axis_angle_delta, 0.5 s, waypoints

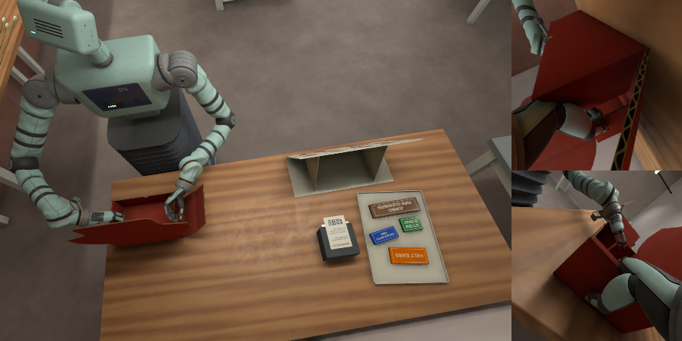R 452 -126 25, 1 17 -99, 7 98 17, 3, tips 14 33 103, 21 48 104, 3 49 104. L 496 117 59, 91 12 -40, -18 98 -12, 0, tips 13 -33 104, 17 -42 105, 4 -44 105. Base. Camera 821 407 1053, -43 3 -90, 16 99 -4

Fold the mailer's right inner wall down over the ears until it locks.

right position: 0.0 0.0 -1.9; rotation: -0.86 0.51 0.06 0.8; gripper: 0.6; thumb: 0.0 -0.1 0.0; index: 0.0 0.2 0.0; middle: 0.0 0.1 0.0
left position: 0.2 0.1 -0.5; rotation: 0.06 -0.96 0.28 1.1; thumb: 0.8 -2.9 -1.6; index: -0.2 1.7 -0.9; middle: 0.0 1.4 -0.9
base: 0.0 0.0 0.0
